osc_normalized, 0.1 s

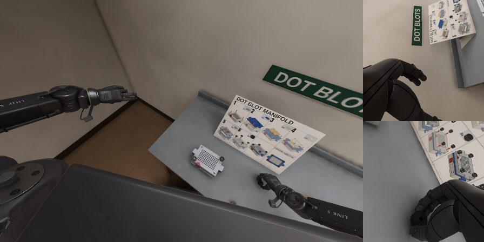R 299 -386 14, 0 0 -100, 96 28 0, 20, tips 13 21 105, 21 53 106, 6 53 106, -8 34 55, -18 33 50. L 447 341 351, 73 -9 -67, -14 95 -27, 66, tips 13 0 105, 20 -78 105, 5 -79 105, -9 -34 56, -18 -33 50. Base. Camera 121 16 748, 54 12 -83, 22 -98 0

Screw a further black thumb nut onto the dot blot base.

[0.000, 0.000, 0.000, 0.000, 0.000, 0.000, 0.90, 0.005, 0.029, -0.011, 0.001, -0.008, -0.006, -0.006, -0.010, -0.005, 0.000, 0.000, -0.013, 0.005, 0.000, -0.013, 0.000, 0.000, 0.000, 0.000, 0.000, 0.000, -0.65, 0.000, 0.000, 0.000, 0.000, 0.000, 0.000, 0.000, 0.000, 0.000, 0.000, 0.000, 0.000, 0.000, 0.000, 0.000, 0.000, 0.000, 0.000]
